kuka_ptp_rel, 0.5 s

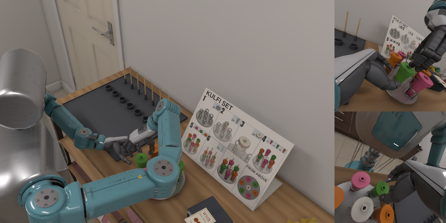R joints 89 10 -85 73 119 -93 -92, 409 -1 149, 0 0 -100, -91 41 0, 56, tips 15 11 124, 21 82 125, 4 83 125. L joints 31 50 -75 128 144 41 -23, 398 42 83, 28 -90 -34, -96 -29 0, 29, tips 15 -17 125, 15 -78 126, 6 -43 74. Torso joints 337. Base. Camera 99 -749 1083, 37 65 -67, 87 -49 1

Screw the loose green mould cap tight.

R: PTP_REL {A1 -1.94, A2 -0.18, A3 -0.76, A4 -0.81, A5 -1.55, A6 1.05, A7 -1.43}
R: GRIP(56.1)
L: PTP_REL {A1 0.12, A2 -6.92, A3 -0.04, A4 -4.98, A5 0.70, A6 0.84, A7 -2.71}
L: GRIP(28.6)
